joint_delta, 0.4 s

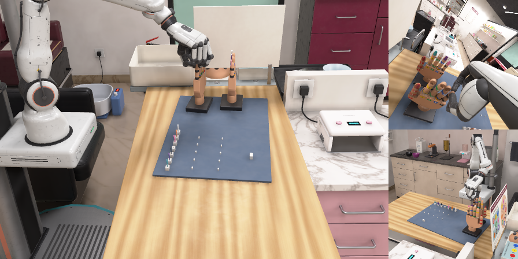R joints -36 4 109 -62 56 65, 596 243 192, 12 -3 -99, 95 -29 12, 0, tips 24 51 154, 26 77 157, 10 64 89, -14 61 79, -31 59 72. Torso joints 441. Base. Camera 714 -1308 823, -8 86 -50, 100 8 -2

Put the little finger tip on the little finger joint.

R500500500500501500507t500493500i499509500m500499502r500499502l500499502 B500500500
